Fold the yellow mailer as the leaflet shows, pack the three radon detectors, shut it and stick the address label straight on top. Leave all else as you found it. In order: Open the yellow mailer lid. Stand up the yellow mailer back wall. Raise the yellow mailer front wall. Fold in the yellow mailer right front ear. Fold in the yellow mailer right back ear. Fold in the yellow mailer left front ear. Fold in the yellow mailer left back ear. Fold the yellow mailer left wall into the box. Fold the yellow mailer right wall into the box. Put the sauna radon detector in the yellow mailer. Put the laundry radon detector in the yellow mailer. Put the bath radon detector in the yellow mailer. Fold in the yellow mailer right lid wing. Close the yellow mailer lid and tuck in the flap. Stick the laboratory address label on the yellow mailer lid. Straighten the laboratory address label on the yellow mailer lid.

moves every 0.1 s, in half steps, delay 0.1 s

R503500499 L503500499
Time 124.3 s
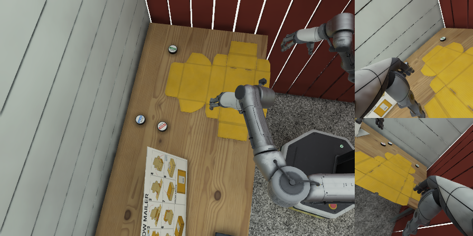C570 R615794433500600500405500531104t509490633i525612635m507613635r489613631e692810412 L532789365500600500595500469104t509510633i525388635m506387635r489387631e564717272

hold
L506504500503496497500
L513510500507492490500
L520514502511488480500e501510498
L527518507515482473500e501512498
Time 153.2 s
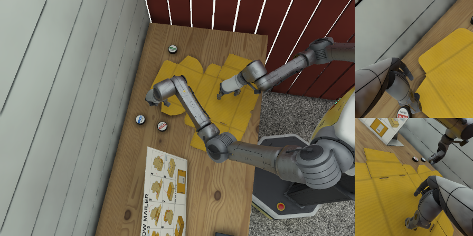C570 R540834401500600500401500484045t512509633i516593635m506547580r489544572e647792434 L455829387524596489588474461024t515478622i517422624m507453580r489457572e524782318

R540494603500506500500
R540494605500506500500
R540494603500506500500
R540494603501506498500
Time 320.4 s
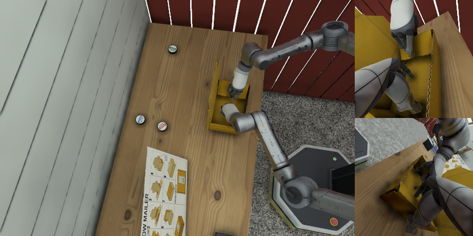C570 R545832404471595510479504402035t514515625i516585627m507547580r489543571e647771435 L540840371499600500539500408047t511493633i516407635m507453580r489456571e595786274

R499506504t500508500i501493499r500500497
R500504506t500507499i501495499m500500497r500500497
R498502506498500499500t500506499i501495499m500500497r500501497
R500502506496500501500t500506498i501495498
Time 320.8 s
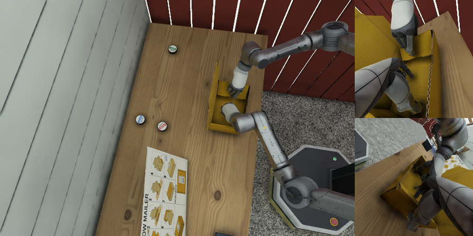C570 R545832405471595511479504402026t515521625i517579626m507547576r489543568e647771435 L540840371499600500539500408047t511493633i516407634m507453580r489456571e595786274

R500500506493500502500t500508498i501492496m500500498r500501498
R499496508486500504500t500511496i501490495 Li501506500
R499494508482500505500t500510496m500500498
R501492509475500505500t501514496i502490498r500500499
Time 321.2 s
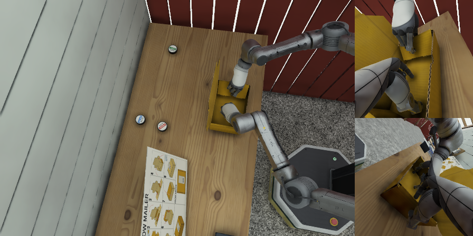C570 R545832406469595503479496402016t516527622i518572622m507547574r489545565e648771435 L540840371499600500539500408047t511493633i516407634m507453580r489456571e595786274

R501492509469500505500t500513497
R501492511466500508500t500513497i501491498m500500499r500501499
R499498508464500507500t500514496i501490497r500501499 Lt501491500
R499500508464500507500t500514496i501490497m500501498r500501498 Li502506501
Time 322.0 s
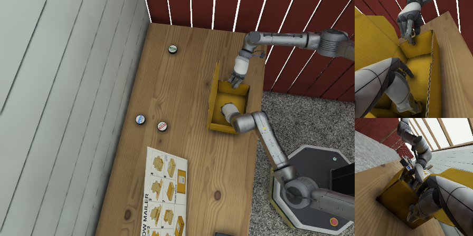C570 R545830409460584463481453414004t517537621i519565623m507549569r489547561e647778430 L540840371499600500539501408047t512493633i517406635m507453580r489456571e595786274

Rt499501500i500499499r500499500
Rt499507498i501493497m500499502r500499502
Rt500515495i503486493
Rt500519493i503482491m500500501r500500501 Lt501491501i501506500
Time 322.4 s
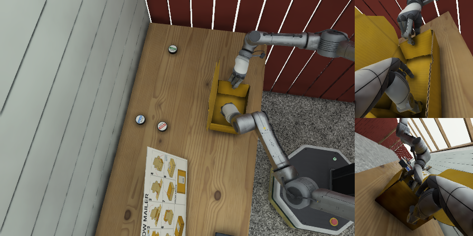C570 R545830409460584463481453414005t517535621i519565623m507548569r489546562e647778430 L540840371499600501539501408047t512493633i516407635m507453580r489456571e595786274

Rt500520493i503483491m500501499r500501499
Rt500519494m500501498r500501498
Rt500519494 Li501505500
Rt500519493
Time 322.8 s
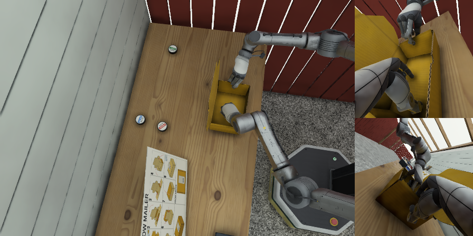C570 R545830409460584464481454413003t518537621i519564623m507549568r489547560e647778430 L540840371499600500539500408047t511493634i516407634m507453580r489456571e595786274

Rt500519493
Rt500519493i503483491
R497502497507500498500t500519493i504482491
R497504495518500495500t500519493i504483491
R497504495527500494500t499516495i503486493
R497504495530500493500t499512496i500489494e506478521
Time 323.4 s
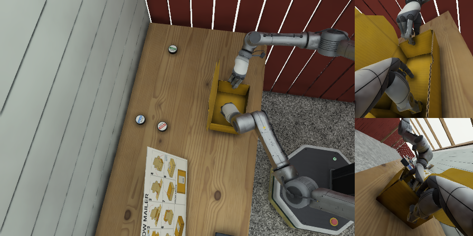C570 R545830409462588471480462410002t518538621i525563623m507549568r489547560e648776432 L540840371499600500539500408047t511493634i516407634m507453580r489456571e595786274

R499506496532500493500t500505498i495495497
R499508496531500495500t500499500i499500501
R499508497529500495500i500501501
R499510497530500493500
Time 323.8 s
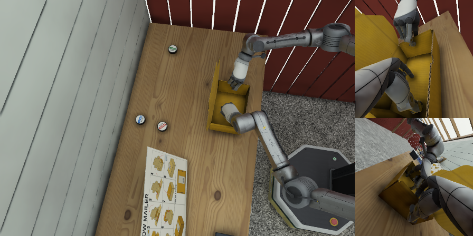C570 R545830409466593491479483404003t517537621i520564623m507549568r489547560e648772435 L540840371500600500539500408047t512493634i516406634m507453580r489456571e595786274

R499510496532500491500t500499500i500500499
R500508494534498492500
R499510491536498493500t499496500i500503500
R499510491538500493500m500499503r500499503 Lt501492500
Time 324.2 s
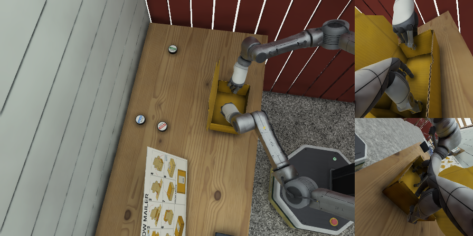C570 R545832409471595512479506402006t517535621i520566622m507549568r489547560e645768436 L540840371500600500539500408047t512493634i516406634m507453580r489456571e595786274

R499512489538500491500t499494500i499506501m500499504
R499510489538500491500i498504500m500499506r500498505
R499510491536500493500t499495500i498506500m500500506r500499505
R497508495529500495500t499497501i498504501m500500506r500499505
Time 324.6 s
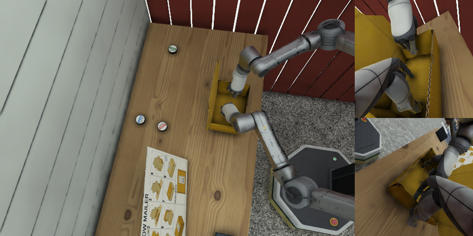C570 R545834408477590538480534408015t516528622i518572623m507547574r489545565e640768434 L540840371499600500539500408047t512493633i516406634m507453580r489456571e595786274

R498508499527500494500t499497501i498504501m500500506r500499505
R497508501527500494500t500504500i500495499m500499503
R497508501518500495500t500506499i501493498m500500499r500500499 Li500505501
Rt500506499m500500497
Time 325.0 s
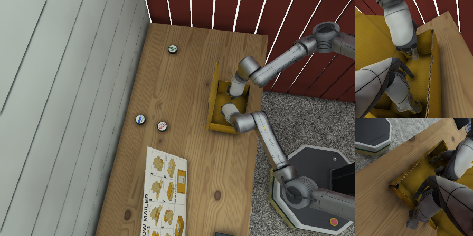C570 R545835408480581555482552416017t516527622i517575624m507547580r489544570e636768431 L540840371499600500539500408047t512493633i516406634m507453580r489456571e595786274

R499502502502500501500t500505499i501494499m500500497r500500497
Rt500505499i501493499m500500497r500500497
Rt500506498i501492498m500500497r500501497
Rt500507498i501491497m500500497
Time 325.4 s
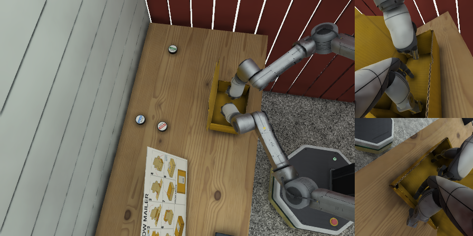C570 R544835408480581556482553417015t516529622i517573624m507547575r489544566e636768431 L540840371499600500539501408047t512493633i516407635m507453580r489456571e595786274

Rt500509498 Li501505500
Rt500509498i501491497
Rt501510498i502490497
Rt501510497i502489496
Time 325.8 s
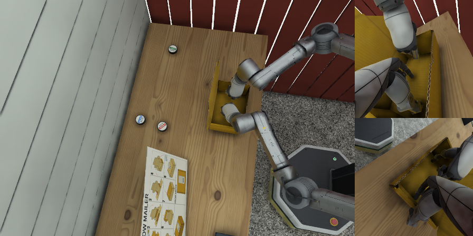C570 R544835409480581556482553417013t516530622i518572623m507547573r489545565e636768431 L540840371499600500539500408047t512493633i516406635m507453580r489456571e595786274

Rt501511497i502489496r500500499
Rt501512497i502488496m500500499
Rt501513497i502488496
Rt501514496i502487495
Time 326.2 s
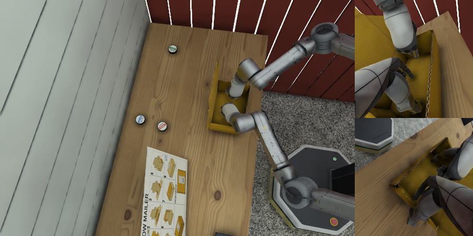C570 R544835409480581555482553417011t516531622i518570623m507547573r489545564e636768431 L540840371499600500539500408047t512493633i516406634m507453580r489456571e595786274

Rt501515495i502486495m500501499r500500499
R500502500494500500500t501516495
R501500504484500503500t501517494i502486494m500500498r500501499
R502500507477500505500t502518494i503485494r500501499
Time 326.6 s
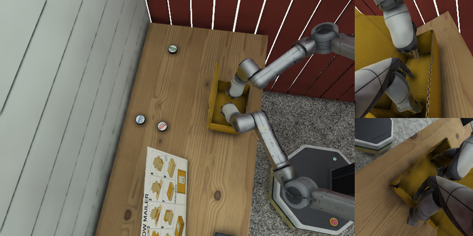C570 R544834409480583552481549415010t517532622i518568623m507548571r489545563e637768432 L540840371499600500539500408047t512493633i516407634m507453580r489456571e595786274

R502500507475500507500t502518494i503485493m500500498r500501499
R502500507473500504500t501518494i503484493r500500498
R502500507473500504500t501518494i503483492m500501499r500500498
R502502507475500507500t501517494i503483492m500501499
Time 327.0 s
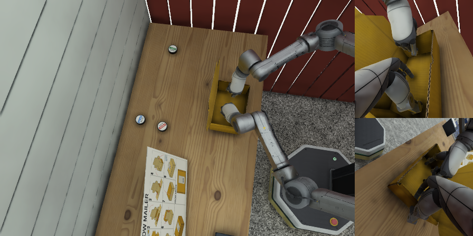C570 R544834409476590536480532407004t517536621i519566622m507548569r489546562e642767435 L540840371499600500539500408047t512493633i516406634m507453580r489456571e595786274

R502502507475500507500t501517494m500500499r500501499
R504504508473500506500t501518494i503485493
R504504508473500506500t501518493
R503506509471500505500t501518494i502488494m500498499
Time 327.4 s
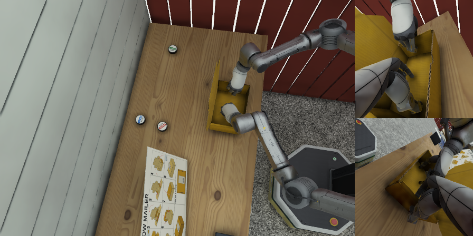C570 R544834408472594519479513403005t517535621i519562622m507552570r489547560e645768436 L540840371500600500539500408047t512492633i516406634m507453580r489456571e595786274

R503508511471500505500t502519493m500498500 Lt501493500
R503512511475500505500t502519493
R503518511482500503500t502520493i502490495m500498500
R503522511487500502500t502520492i502489493
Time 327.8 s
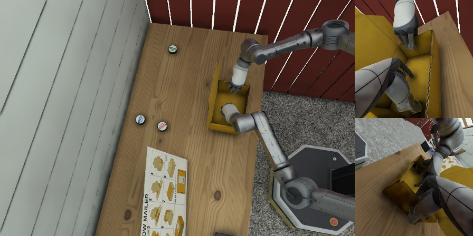C570 R544833408469595505479498402007t517533622i519560621m507554571r489547560e647770436 L540840371499600500539500408046t512492633i516405634m507453580r489456571e595786274

R503526511487500500500t502521492m500497500 L501530496
R503528511489500501500t502521492m500497500 Lt501495501i500508501
Rt502521492i502490494
Rt502521492 Li500508500
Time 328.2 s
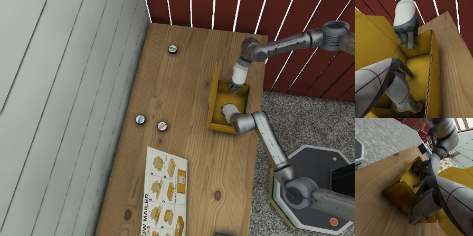C570 R544833408467594502479494402007t517533622i520559620m506554572r489547560e647770435 L540840371499600500539500408046t512491633i516405635m507453580r489456571e595786274

Rt502521493 L501532496
Rt502521493 Li501508500
Rt502521493 Lt501495500i501508500
Rt502520493i502491495
R502532513497500497500t502518494i502493496 Lt501496500
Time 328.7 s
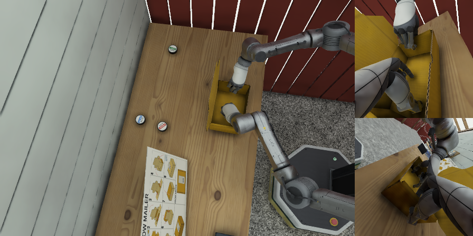C570 R544833408467595502479494402007t517533622i520559620m506554572r489547560e647770435 L540840371499600500539500408046t512492633i516406634m507453580r489456571e595786275

R502534513501500496500t502517494i501494497
R503536511501500496500t501516495i500495497
R503534511499500497500t501515496i500496498 Lt501495501
Rt501514496 Li501508500
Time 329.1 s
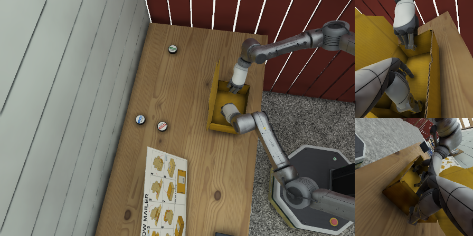C570 R544834408468595506479499402007t517533622i520559620m506554571r489547560e647770435 L540840371499600500539500408046t512492633i516407634m507453580r489456571e595786275

Rt501514497i500496499
R503528511t501513497
Rt501513497i500497499
Rt501513497
R503522511t501510498i500499500
R503516511t501509498i500501501
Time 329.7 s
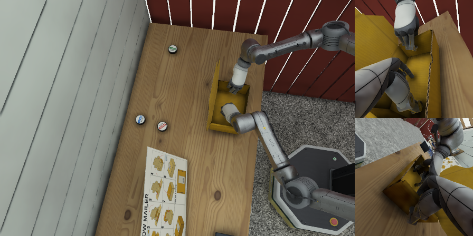C570 R544834408468595506479499402007t517533622i520559620m506554572r489547560e647770435 L540840371499600500539500408046t512492633i516407634m507453580r489456571e595786275

R503508511t501507498i500502501
R503502511t501507499 Li501506501
R501500511t500506499m500497500 Li500506501
R501502509t500505499m500497500
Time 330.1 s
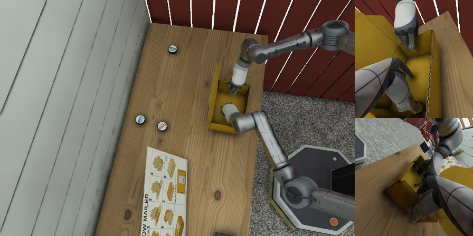C570 R544833408469595505479498402009t517534622i520563622m506554573r489547560e647770436 L540840371499600500539500408046t512493633i516408634m507453580r489456571e595786274

Rm500497500r500499501
Ri500499500m500497500 L502530494i500505501
Rt500504498r500499502 Li501504501
Rm500497500
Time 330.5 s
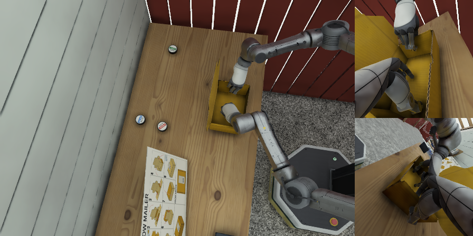C570 R545833408469595504479498402009t517534623i519563622m506554574r489546561e647770436 L540840371499600501539501408046t512493633i516408635m507453580r489456571e595786274

Li501503500
Rm500497500
Rr500500501 L502530494
R501508509t501510497i501493497m500497501 Li500502500
R501514509t501517494i502487493m500497500
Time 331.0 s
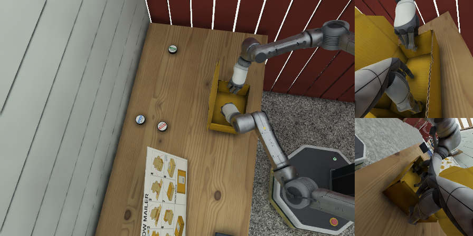C570 R545833408469595504479497402008t517534622i519563622m506553574r489546563e647770436 L540840371499600500539501408046t512493633i516408635m507453580r489456571e595786274

R501518509t502519493i503485492m500498500r500500499
R501522509t502520493i503486493m500499499r500501498
R501526509t502520493 Li500502500
R501530509t502520493i498488493r500501498
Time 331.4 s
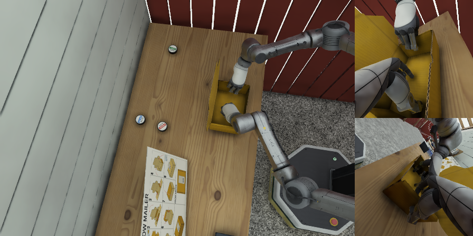C570 R544834408468595505478498402006t517535621i526560621m506555573r489546561e647770435 L540840371499600500539500408046t512492633i516407634m507453580r489456571e595786274

R501530509t502520494i496488494
Rt502520494i498488494 L501530496
Rt502520493 Lt501496500
Rt502520493m500497500
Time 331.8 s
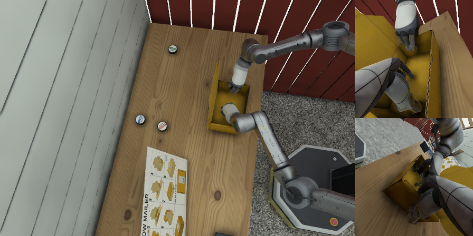C570 R544834408468595505479498402006t517535621i520559620m506555573r489547560e647771435 L540840371499600500539500408046t512492633i516406634m507453580r489456571e595786275

Rt502520493 L501532496
Rt502520494
Rt502520494i502490495
R501526509t502517495i502491496 Li501502501
R501530509t501516495i501493497
R501532509t501515496 Lt501495501
R501532509t501514496i500494498
R501534509t501514496i500495498
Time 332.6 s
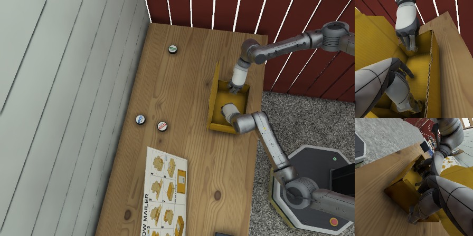C570 R544835408468595505479498402007t517534621i520559620m506556573r489547560e647771435 L540840371499600500539501408045t512491633i516406635m507453580r489456571e595786274

R501536509t501514496
R501538509t501514497
R501542509t501514497i501496499 Li500503500
Rt501514497
Rt501514497
Rt501514497 Li500504500
Rt501514497 Lt500497500
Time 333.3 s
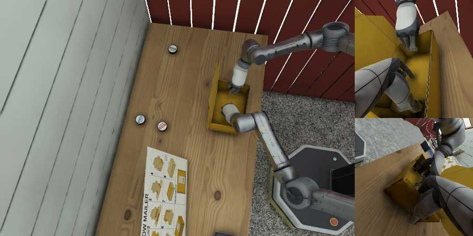C570 R544835408467594506479499402007t517534622i520558620m506555572r489547559e647771435 L540840371499600500538500408045t512491633i516406634m507453580r489456571e595786275

Rt501514496
Rt501514496
Rt501514496
R503534509t502521493i501490495
R503524509495500496500t502524491i502488493 Li500504501
R503516509497500495500t503524491
R502506507t502524491e499492504 Li501504501
